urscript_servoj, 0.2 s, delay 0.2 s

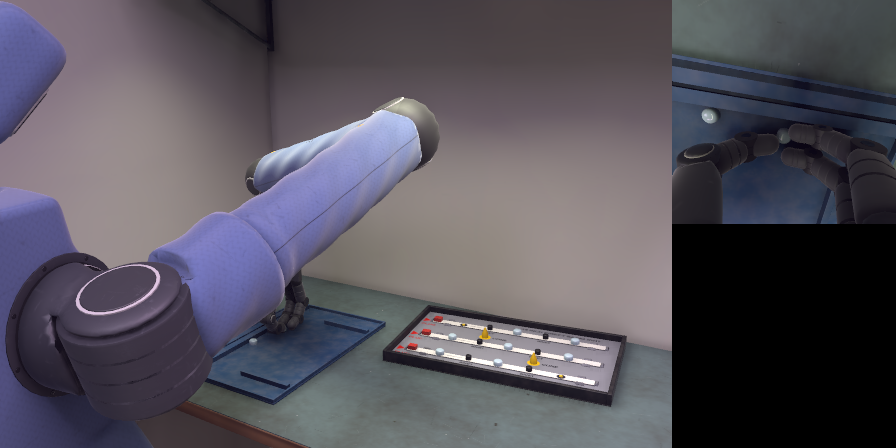R joints 107 13 -113 90 -71 16 168, 804 36 10, 0 -1 -100, 100 -2 0, 6, tips 0 -17 159, 15 14 161, -15 8 160. Torso joints 540. Base. Camera -411 -719 635, 86 44 -26, 44 -90 -3
servoj([1.8656, 0.2256, -1.9748, 1.5712, -1.2416, 0.2789, 2.9291])
rq_move(245)
set_thumb([0.000, -0.017, 0.159])
set_index([0.015, 0.014, 0.161])
set_middle([-0.015, 0.008, 0.160])
set_torso([0.540])
set_base([0.000, 0.000, 0.0000])

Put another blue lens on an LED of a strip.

servoj([1.8775, 0.2276, -1.9712, 1.5731, -1.2485, 0.2896, 2.9279])
rq_move(250)
set_thumb([0.000, -0.016, 0.158])
set_index([0.015, 0.012, 0.159])
set_middle([-0.015, 0.007, 0.160])
set_base([0.000, 0.000, 0.0002])
